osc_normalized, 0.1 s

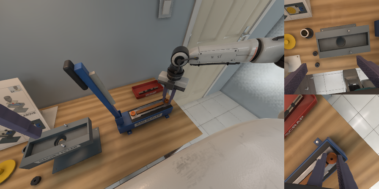R 405 -305 93, 0 0 -100, -81 -59 0, 26. L 340 250 272, 0 0 -100, 0 -100 0, 128. Base. Head -24 47. Camera 143 -32 517, 62 -28 -73, -41 -91 0

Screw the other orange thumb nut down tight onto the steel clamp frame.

[0.002, 0.002, 0.000, 0.003, -0.002, -0.328, 1.00, 0.000, 0.000, 0.000, 0.000, 0.000, 0.000, -1.00, 0.000, 0.000, 0.000, 0.000, 0.000]
